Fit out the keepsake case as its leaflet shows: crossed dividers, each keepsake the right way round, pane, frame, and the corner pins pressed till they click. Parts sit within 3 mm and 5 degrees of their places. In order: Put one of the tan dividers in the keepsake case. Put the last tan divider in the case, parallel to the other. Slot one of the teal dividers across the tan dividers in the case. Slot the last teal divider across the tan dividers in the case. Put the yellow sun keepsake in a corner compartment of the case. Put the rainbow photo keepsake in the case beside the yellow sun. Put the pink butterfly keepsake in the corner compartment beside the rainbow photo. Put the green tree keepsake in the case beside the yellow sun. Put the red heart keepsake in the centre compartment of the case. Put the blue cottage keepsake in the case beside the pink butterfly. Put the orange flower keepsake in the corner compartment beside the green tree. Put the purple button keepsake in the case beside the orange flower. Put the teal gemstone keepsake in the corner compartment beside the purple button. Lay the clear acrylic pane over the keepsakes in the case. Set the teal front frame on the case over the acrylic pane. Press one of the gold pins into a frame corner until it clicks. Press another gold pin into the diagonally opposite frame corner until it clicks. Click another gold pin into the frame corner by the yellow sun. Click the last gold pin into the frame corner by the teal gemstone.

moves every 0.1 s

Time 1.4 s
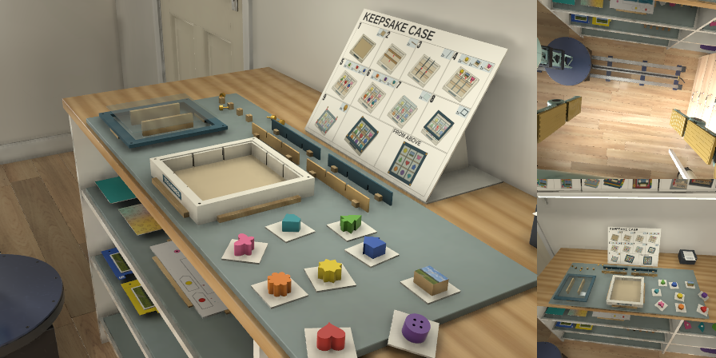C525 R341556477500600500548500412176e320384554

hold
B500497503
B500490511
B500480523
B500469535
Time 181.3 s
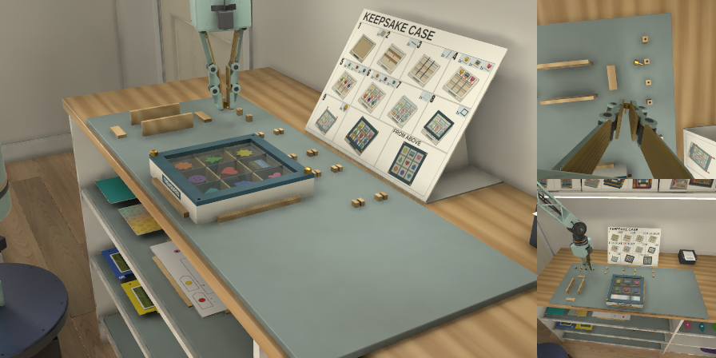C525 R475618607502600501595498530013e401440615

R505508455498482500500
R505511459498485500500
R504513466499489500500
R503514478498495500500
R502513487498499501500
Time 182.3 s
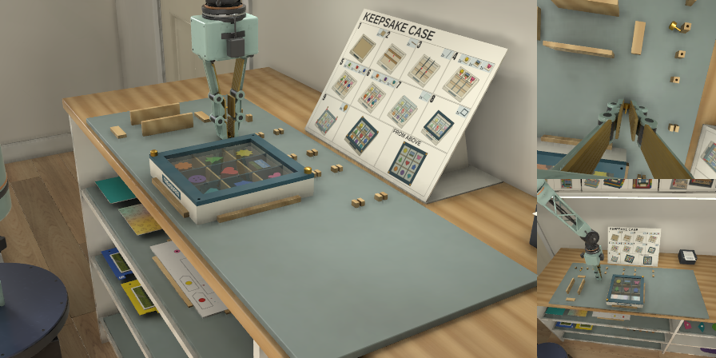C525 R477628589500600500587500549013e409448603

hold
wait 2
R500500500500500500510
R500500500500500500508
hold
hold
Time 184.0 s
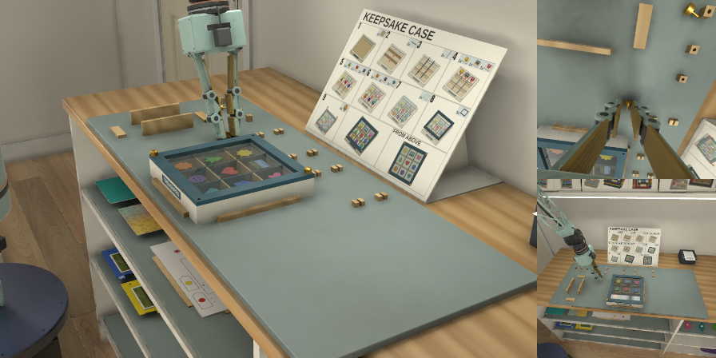C525 R477627588515595473588500548021e406444616

R499498503490500494500
R499499503489500494500
R499500503489500494500
R499500503487500494500
R499500503485500493500
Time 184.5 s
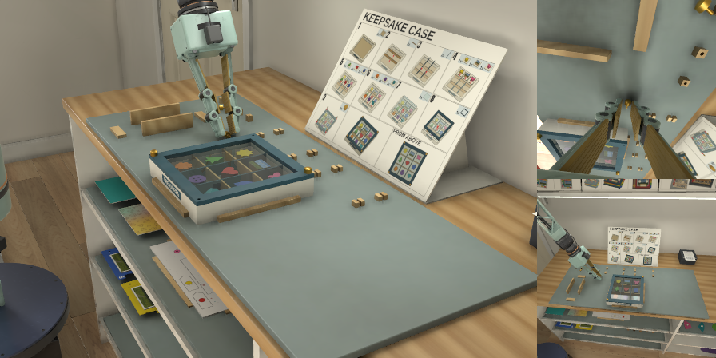C525 R476627589523588459587499548021e408445626

R499500505483500491500
R499500504482501490500
R498501504482501490500
R498503503482500491500
R499503503483500492500
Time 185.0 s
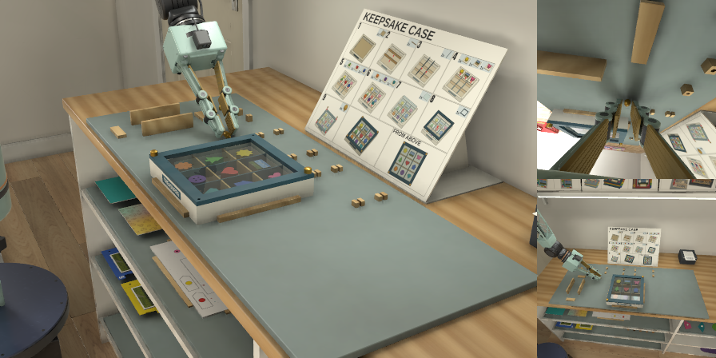C525 R476627591537566435587499549021e418456642

R499503503485500493500
R498502502488501494500
R498502501492501496500
R499502501
R499501500498501500500
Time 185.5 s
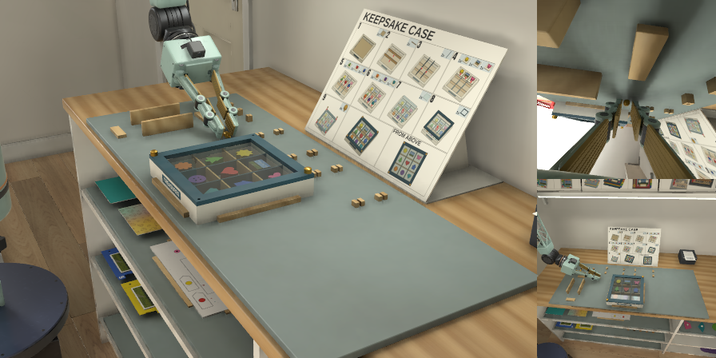C525 R475628593543550425587499549021e426468653

hold
hold
hold
R499501500501500500480
hold
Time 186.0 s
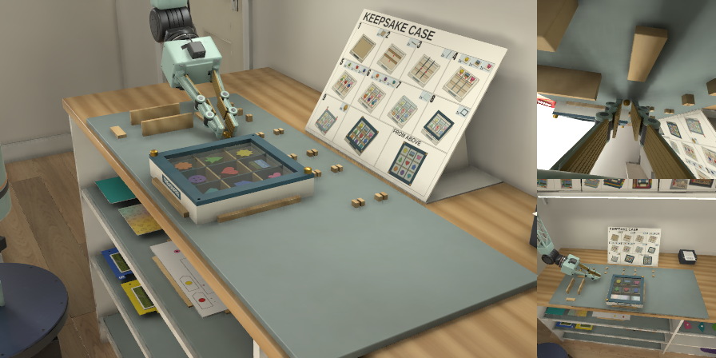C525 R475628593542550424588499548021e427469654

hold
hold
hold
hold
R501496500
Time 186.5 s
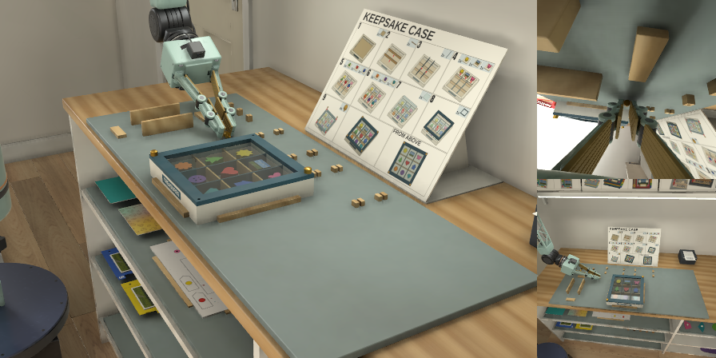C525 R475628593542550424588499548013e427468654

R501487499501501499500
R501480498503506494500
R503478496507513485500
R505480495510520478500
R505484494512524475500
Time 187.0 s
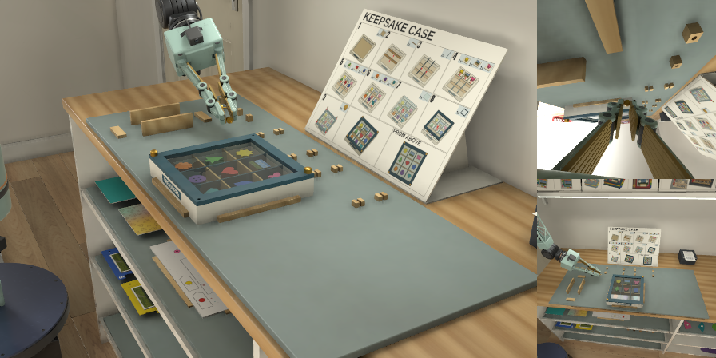C525 R477618591538550422592473527013e421461652

R506487494512525475500
R506489493512525474500
R506491493512525474500
R507492493511525474500
R507493493511525475500
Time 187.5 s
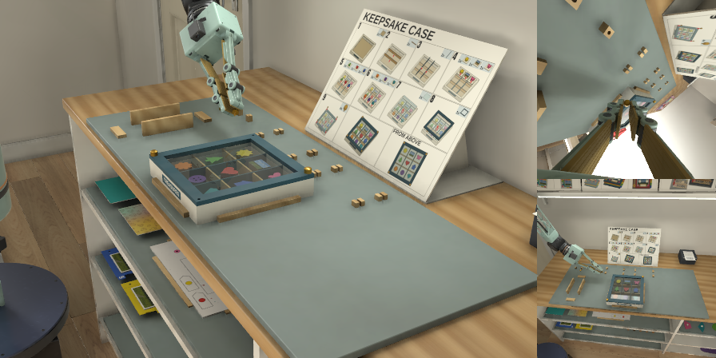C525 R480613587524553419569432476013e419458649

R506493493510526475500
R506493493510526474500
R507494493510526474500
R507495492510526475500
R507496492510527475500
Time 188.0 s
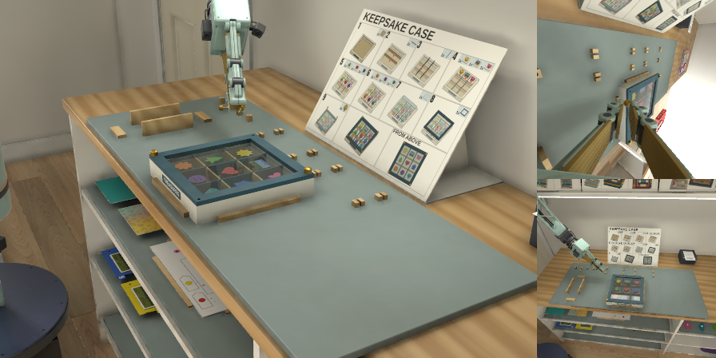C525 R483610584511560421511420441013e418456643

R507496492509527475500
R506496491508527475500
R506496491508528476500
R507497491508529476500
R507498491508529477500
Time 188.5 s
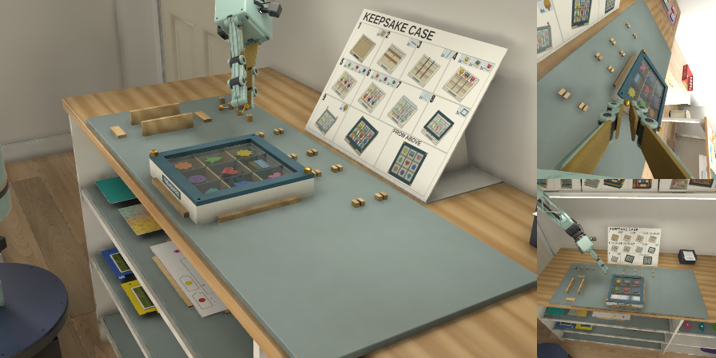C525 R487608579499569428445439442013e417455636

R506498491507529477500
R506498491507529478500
R507499491507530478500
R506500490507531479500
R506500490507532480500
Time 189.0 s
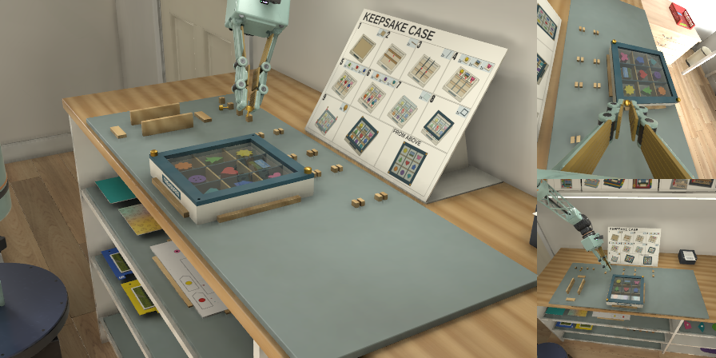C525 R490608574491579440405475482013e417454626

R506500491506531481500
R506502491505529483500
R505505492504525486500
R505509492503518490500
R504512494502510494500
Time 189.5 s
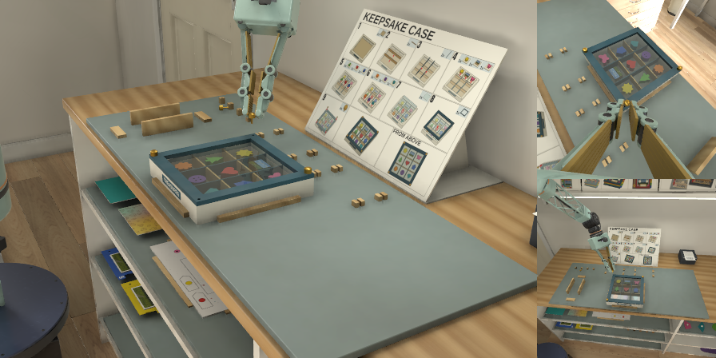C525 R493610570487586451403499525013e418456618

R503513497501504498500
R500510499
R500505500
hold
R500500500500500499500
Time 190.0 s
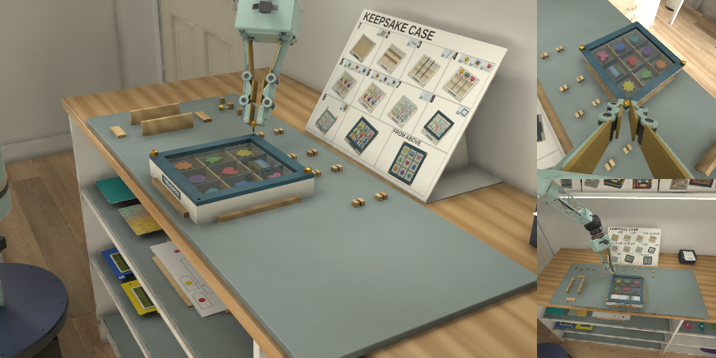C525 R494614570487587452404500527013e421458617

hold
hold
hold
R500501500
R500503501
R500504500500501500500
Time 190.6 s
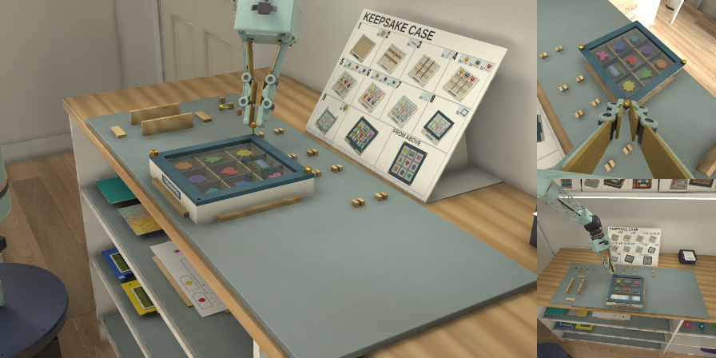C525 R493614570487587452404501527013e421458617

R500504500
R500504500
R500504500
R500503500
hold
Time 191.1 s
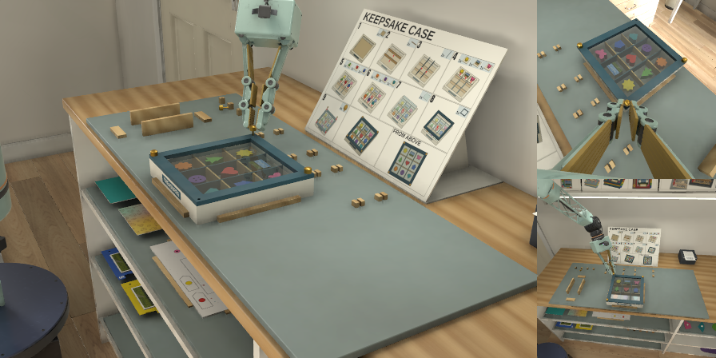C525 R493616570486587452404500528013e422459617

hold
R500504500
R500506500
R500508500
R500508500
R500508500
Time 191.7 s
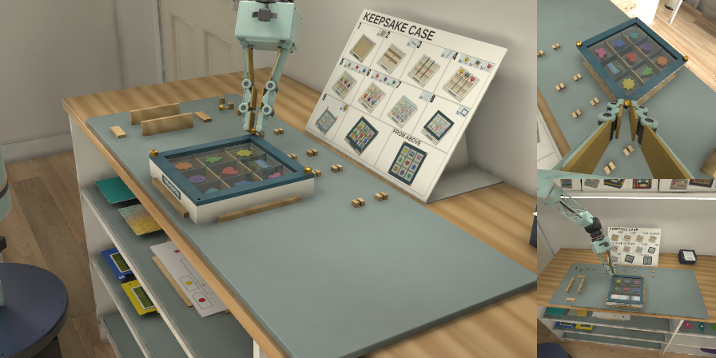C525 R493618570486586451404501528013e423460617

R500509500
hold
hold
hold
R500501500
R500499500501500500510
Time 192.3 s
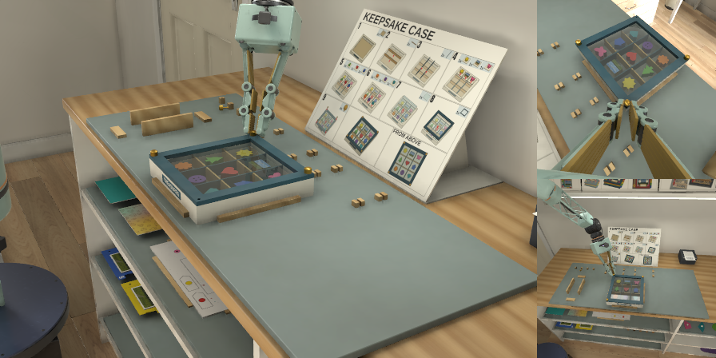C525 R493619570486586451404501528013e423461617

R500499500501500500509
hold
hold
R500498500500500500504
R500489500
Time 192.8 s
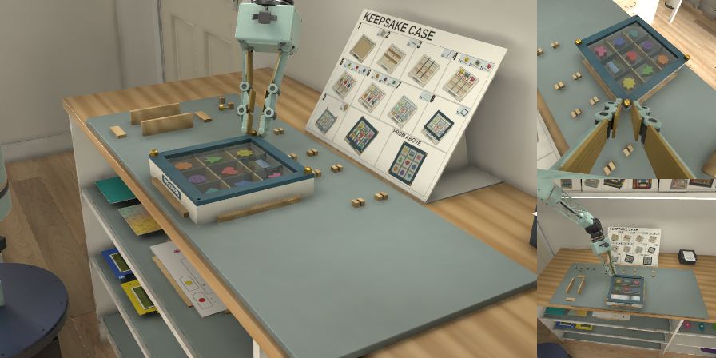C525 R493619570486587452404500528022e423461616

R500481500
R499481502501499500500
R498487504501497501504
R495490511505490504500
R493491519509482507500
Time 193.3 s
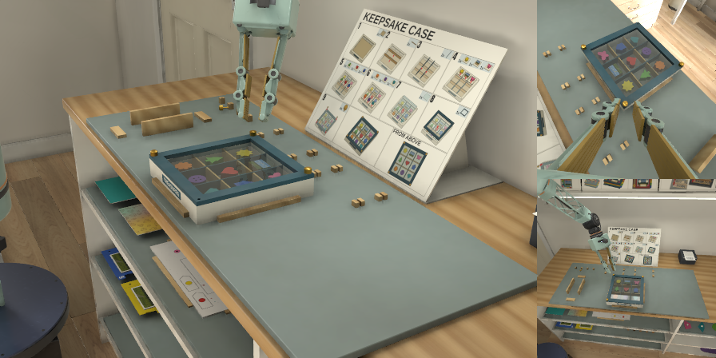C525 R493611571487587453403499524030e417455617

R489493526512475509500
R487494531513471510500
R486496534514468509500
R486497536514467508500
R485498537513467508500
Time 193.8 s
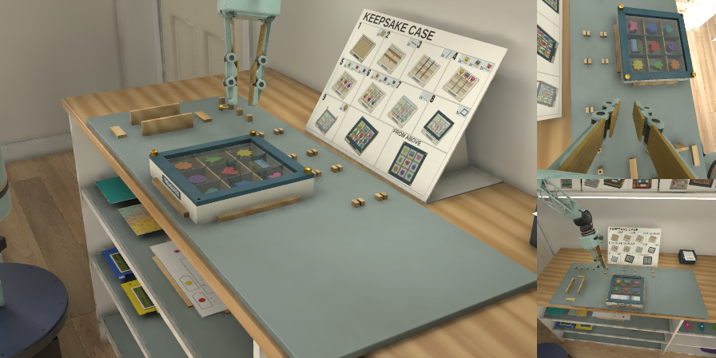C525 R487608586494594466405484473030e407445620

R485499538513468507500
R485501537512468506500
R484502537512467505500
R485503538511467504500
R485504539510467503500
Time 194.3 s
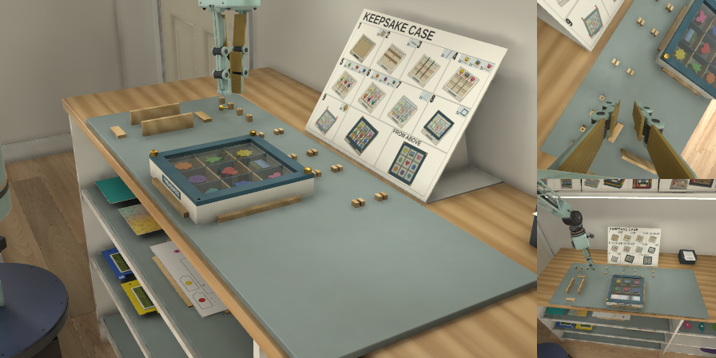C525 R478608607500599483445486418030e398438623

R485506540510466503500
R484508539509466502500
R484510538508467501500
R486513536507471501500
R488516531506476502500
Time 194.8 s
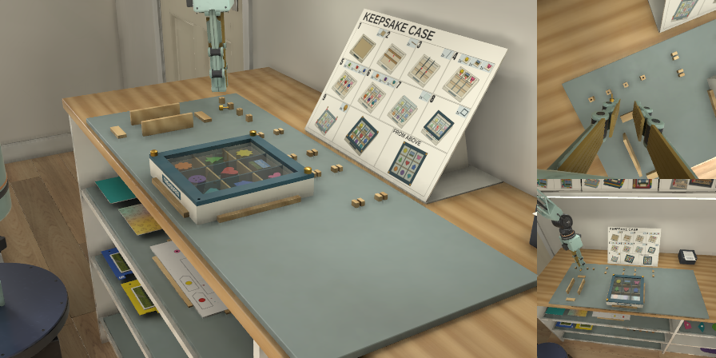C525 R470613627503600496502496400030e395435629

R492517523505485503500
R495516514503493503500
R498511506
hold
hold
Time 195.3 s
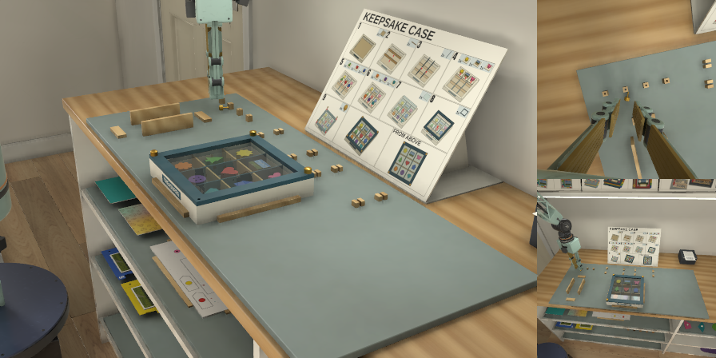C525 R468619634501600499516499401030e399438631

hold
R500508500501499500493
R500515500
R501518500500499500500
R500514500500499500500
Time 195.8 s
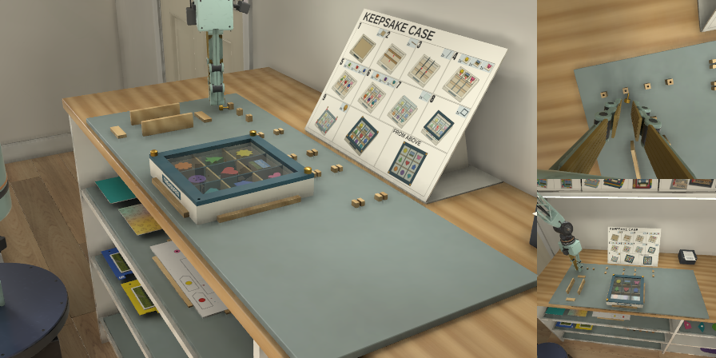C525 R468624634500600500517500402023e402441631

R500511500500499500500
R500510499
R500506500
R499502500500500500477
hold
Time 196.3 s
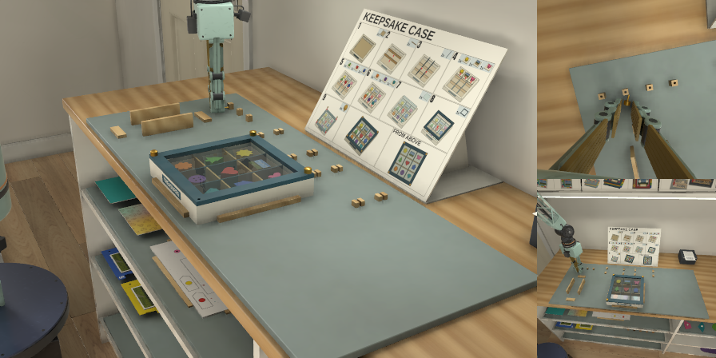C525 R468628634500600500518500402023e405443631

R500500500
hold
hold
hold
R500499500
R500494499
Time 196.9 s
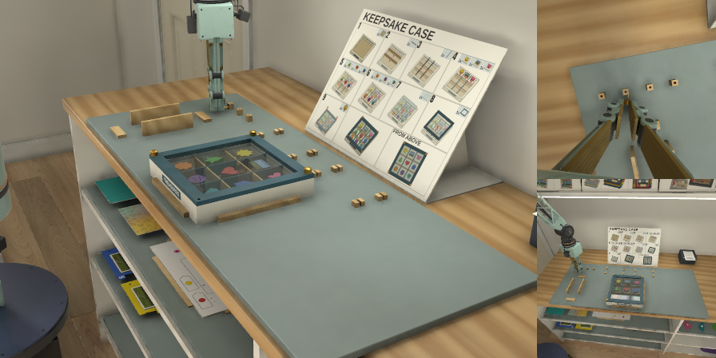C525 R468628634500600500518500402013e405443631

R499488497500502499500
R496482490500509498500
R493481482501518498500
R489482471501528498500
R486487464501535499500
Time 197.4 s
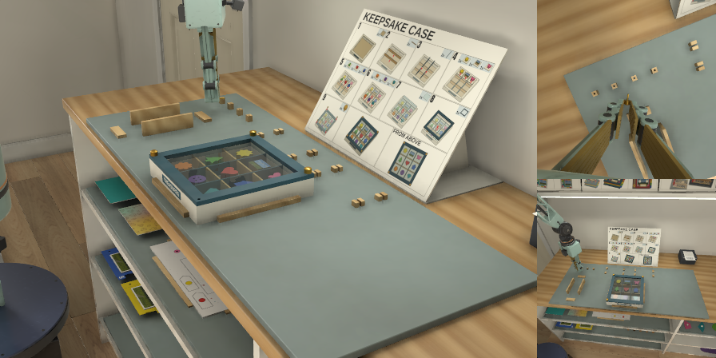C525 R465620627503600501493501400013e397437626

R485491459500538500500
R485494457500538501500
R485497457500538501500
R485499456500539501500
R484502456499539501500
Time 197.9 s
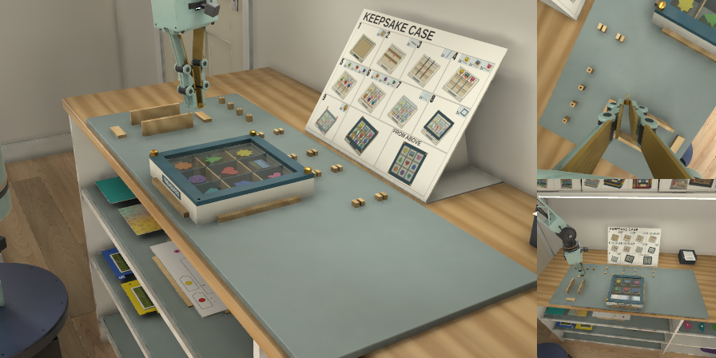C525 R457617605505600501430504429013e390433613

R484504456499538502500
R484507456499538502500
R485509456500537502500
R486512461499532502500
R489514468499524502500
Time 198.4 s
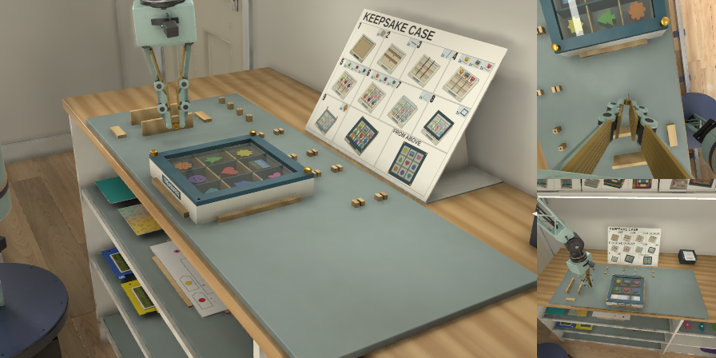C525 R450619584503600501401503483013e389434599

R493515479498514502500
R496514488499506502500
R499514495
R500512498499500501500
R500507501
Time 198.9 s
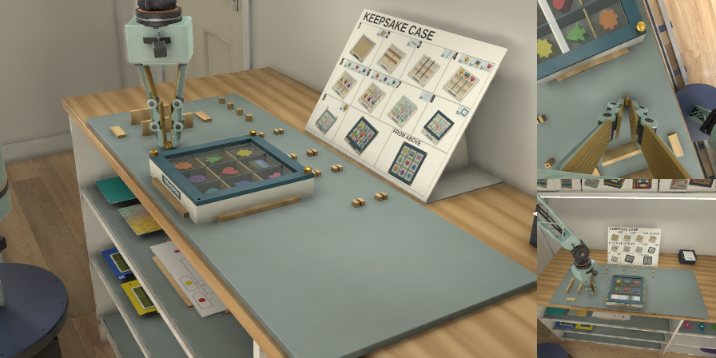C525 R447627576500600501400500502013e394439593

R500503501499500500510
R500501500500500500508
hold
hold
hold
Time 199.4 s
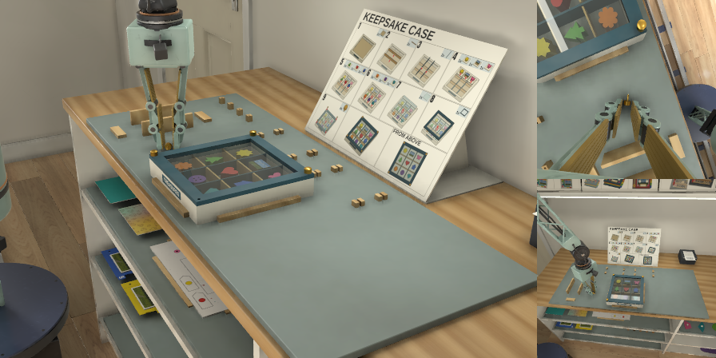C525 R447628576500600500400500502021e395439593

hold
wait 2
R500488500500500500509
R500477500
R499475500499499500500
R501484500499495501500
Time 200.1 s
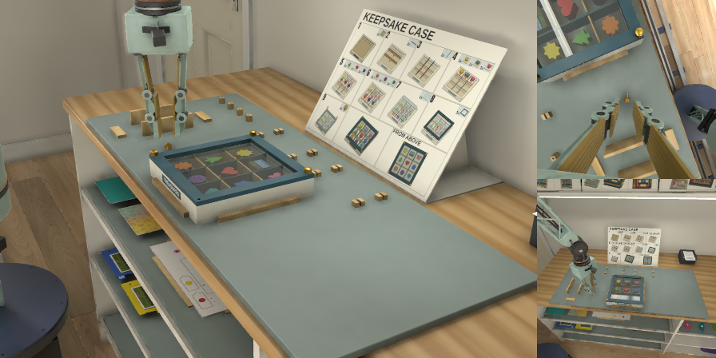C525 R447621576501600500400501501030e389435595

R501492500498486503500
R501495500497476505500
R501498501495468508500
R501498500494464510500
R502498500493462511500
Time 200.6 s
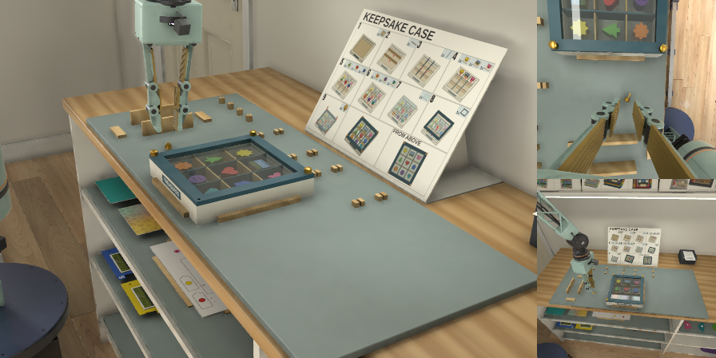C525 R447618576492599492410490458030e392435600

R501498500493462512500
R502499501493463513500
R502499501493463514500
R501499501492463514500
R500499501492464515500
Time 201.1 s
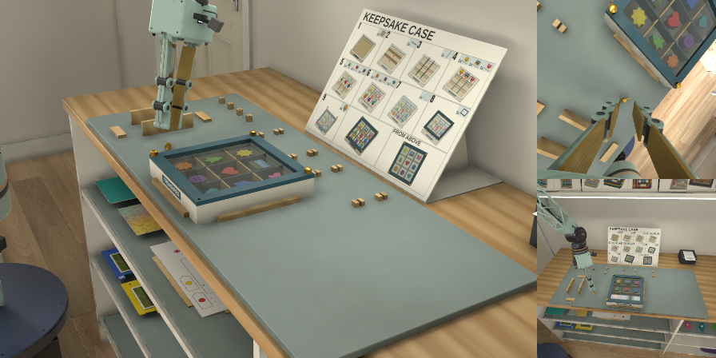C525 R448617576482594472462467413030e399439610

R500500501492465517500
R501500501492465518500
R501500502491466518500
R500500502491466519500
R499500502491467521500
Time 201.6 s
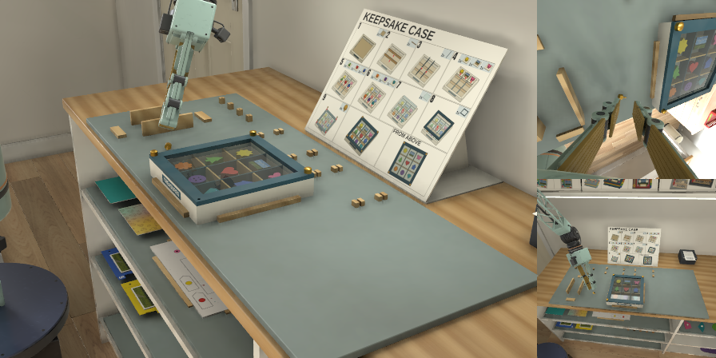C525 R448617576480583447532455417030e407445622

R498500501490468522500
R499501501490468522500
R499501501490468522500
R498502501489469524500
R499502501489471524500
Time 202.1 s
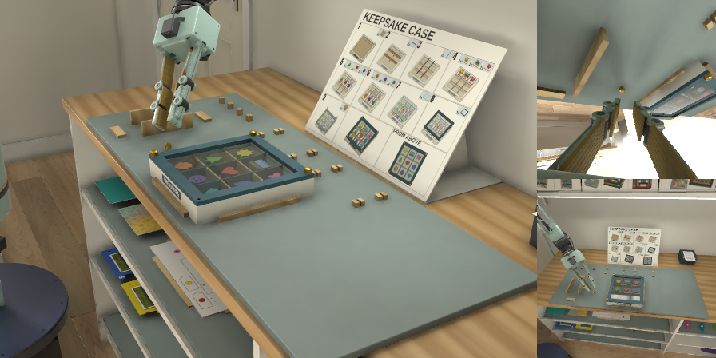C525 R448617577487565425587471460030e415453636

R498502500489474523500
R498501500490477520500
R499503500493483515500
R499503499495490510500
R499503499497495505500
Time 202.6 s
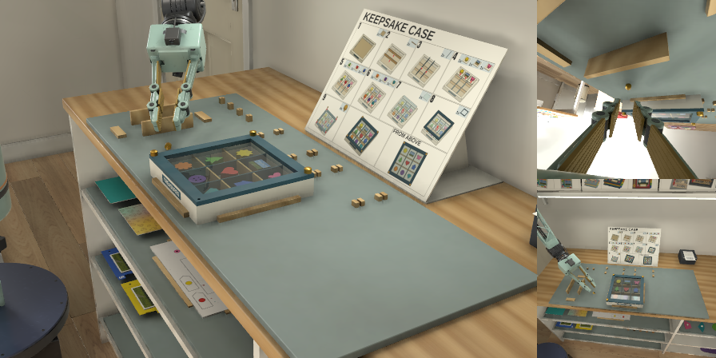C525 R447618576498551414600498497030e421460645

hold
hold
hold
R499508500501500500493
R499516499501499500500
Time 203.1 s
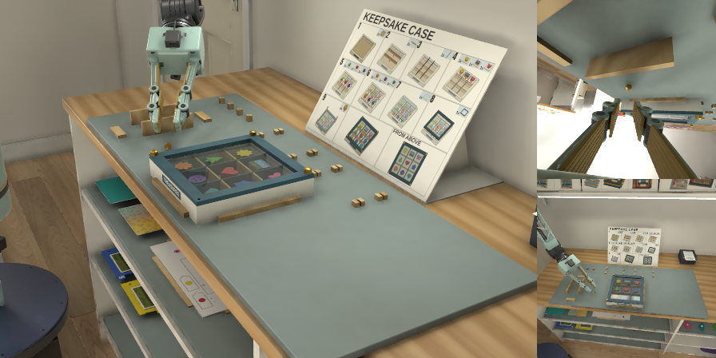C525 R447620577499550414600500499030e423462645

R500518499
R500515499500499500500
R500513500
R499511499
R500507500
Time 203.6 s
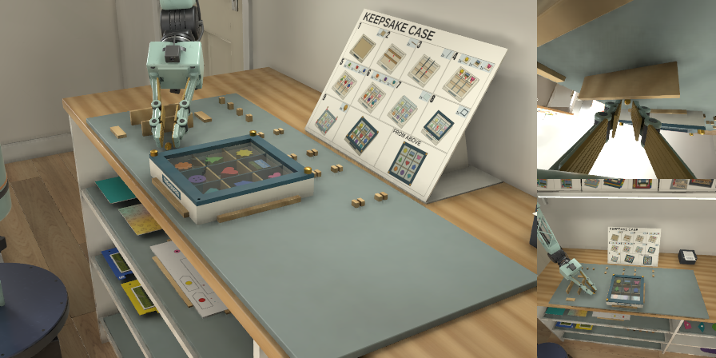C525 R447628576500550413600500500023e428469646

hold
hold
R500501500501500500490
R500501500500500500490
R500501500500500500490
R500501500501500500491
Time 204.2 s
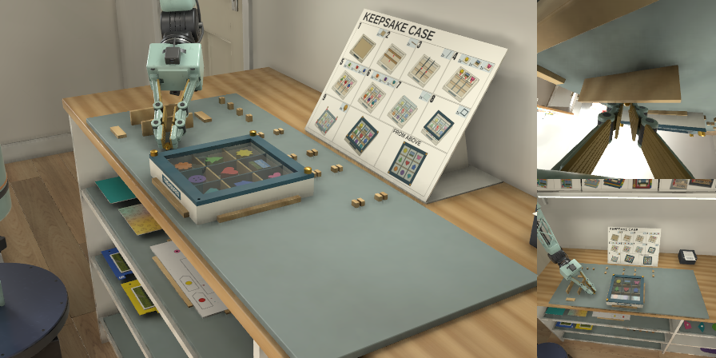C525 R447628576500550413600500500014e429469646

R500501500501500499493
R500501500500500500493
R501500500500500500493
R501494499
R501487497501500499500
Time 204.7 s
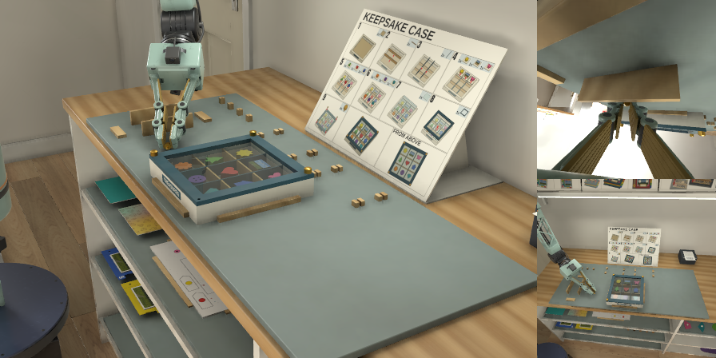C525 R447627576500550413600500500013e428469646

R503480491502504501500
R507477483503510503500
R512476471507518506500
R516478461512522507500
R517482457516522507500
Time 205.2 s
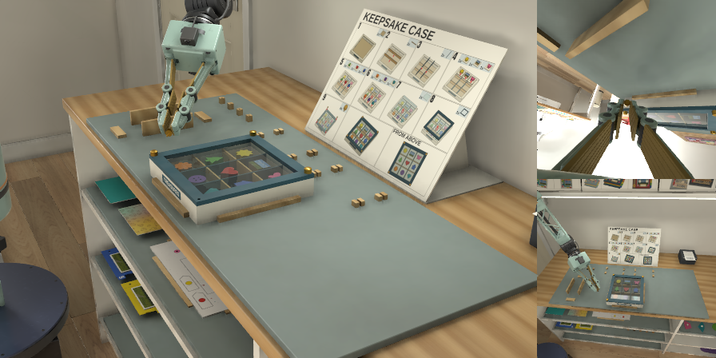C525 R451616565477558422597508478013e422459629

R515486457518519505500
R514488457519516502500
R513490457521514500500
R512491458523512498500
R510493459523510496500
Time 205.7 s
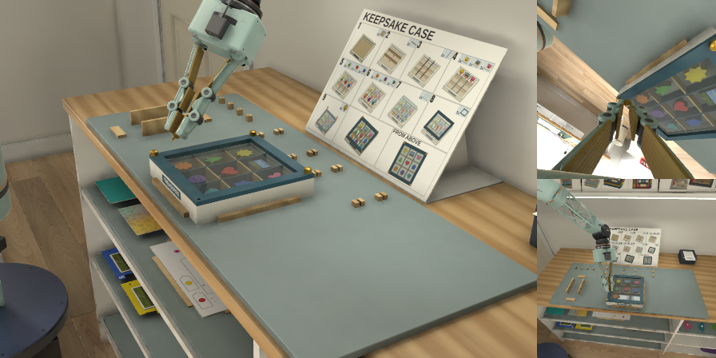C525 R458610545455577455587525457013e417458597

R509494459524508494500
R509496458525506492500
R509497457525505489500
R508498457525504486500
R508499456525502483500
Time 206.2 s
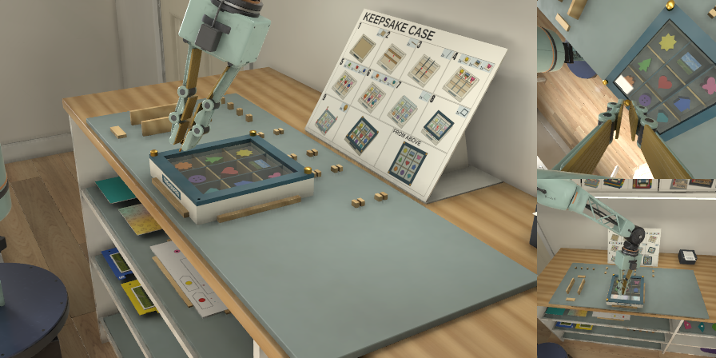C525 R464607522465594503586534461013e408461566

R508500455524501481500
R507502455523501478500
R507505454523500475500
R507507456520500475500
R507509460515500476500
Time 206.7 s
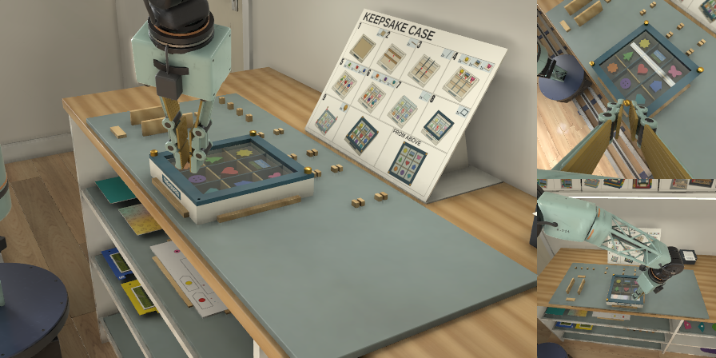C525 R468607498499591541595513473013e395471535

R505511470509501483500
R503512480504501491500
R502514491501501497500
R501513497
R500509500
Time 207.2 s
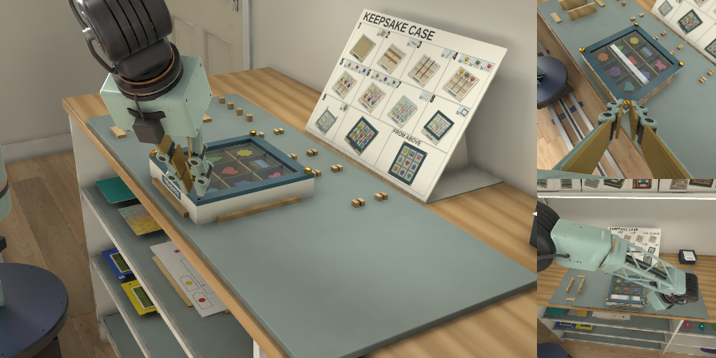C525 R470613488514586549596500473013e392480523

hold
hold
hold
hold
R500502501
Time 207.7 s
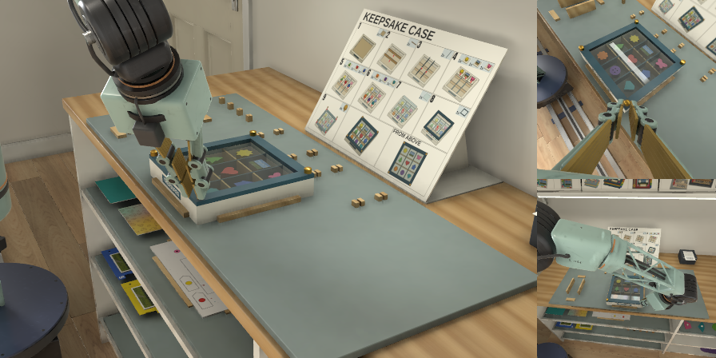C525 R470614488514586548596500473013e392480523

R500504501
R500505500
R500504499
R500504500
R500504500
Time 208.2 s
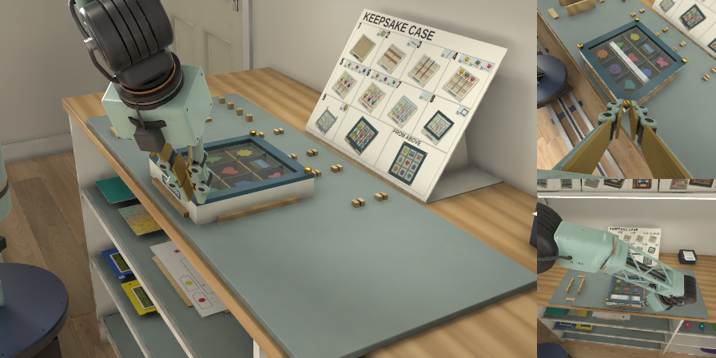C525 R470616489513586549596500473013e392481523

R500503500
hold
hold
R500503500
R500506500
R500508500
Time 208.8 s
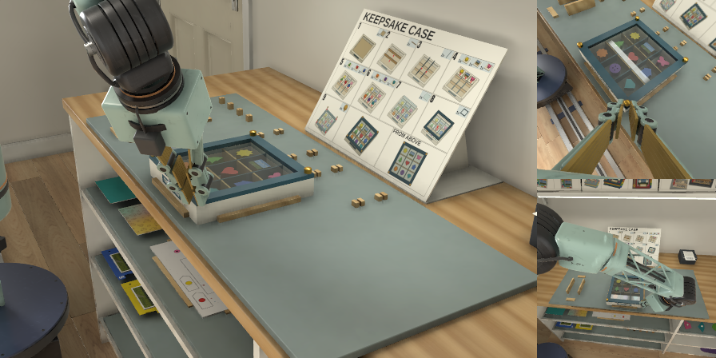C525 R470617489514586549596500473013e392482522

R500508500
R500508500
R500509500
hold
hold
